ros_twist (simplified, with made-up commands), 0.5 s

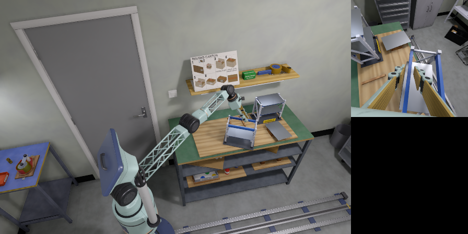R -1167 133 272, -26 48 -84, 88 47 0, 31. Base. Camera 208 817 1678, -47 -56 -68, -72 69 -8

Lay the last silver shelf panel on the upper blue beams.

twist: {linear: {x: -0.018, y: 0.001, z: 0.112}, angular: {x: 0.00, y: -0.03, z: 0.30}}
gripper: {position: 0.071}
cmd_vel: {linear: {x: 0.000, y: 0.000}, angular: {z: 0.000}}
